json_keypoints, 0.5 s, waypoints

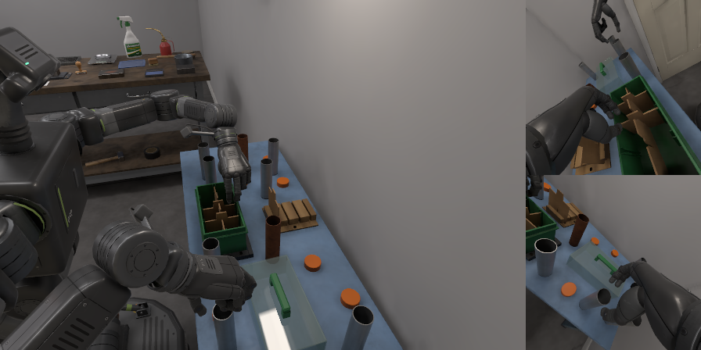R 407 -346 171, 0 0 -100, 98 17 0, 51, tips 15 13 124, 24 80 126, 6 80 125, -10 41 66, -22 39 59. L 483 1 124, -2 -13 -99, -12 99 -12, 15, tips 15 -32 124, 24 -61 125, 6 -62 125, -10 -40 66, -21 -39 59. Base. Camera 398 -667 659, 21 79 -57, 97 -26 0
{"right": {"points": [407.0, -345.8, 291.1, 371.7, -352.1, 171.1, 442.1, -339.7, 171.1], "thumb": [15.1, 13.3, 124.3], "index": [23.9, 79.9, 125.6], "middle": [6.0, 79.8, 125.3], "ring": [-9.9, 40.7, 66.1], "little": [-21.6, 38.6, 59.5]}, "left": {"points": [485.3, 15.9, 243.2, 481.1, 17.8, 122.0, 485.2, -16.4, 126.3], "thumb": [15.1, -31.9, 124.0], "index": [24.1, -61.4, 125.3], "middle": [5.9, -61.6, 124.9], "ring": [-9.8, -39.9, 65.7], "little": [-21.4, -39.1, 59.4]}, "base": [0.0, 0.0, 0.000]}

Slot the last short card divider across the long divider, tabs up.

{"right": {"points": [407.2, -345.7, 291.0, 371.6, -352.0, 171.0, 442.5, -339.5, 171.0], "thumb": [14.8, 12.7, 124.4], "middle": [6.0, 80.0, 125.4], "ring": [-9.9, 40.8, 66.2], "little": [-21.1, 38.6, 59.3]}, "left": {"points": [532.3, 20.7, 262.1, 522.2, 24.3, 141.3, 544.8, -2.4, 143.7], "thumb": [15.1, -31.0, 124.3], "index": [24.1, -61.5, 125.3], "middle": [6.0, -62.0, 124.9], "ring": [-9.9, -39.9, 65.8], "little": [-20.7, -38.9, 59.6]}, "base": [0.1, -0.1, 0.000]}
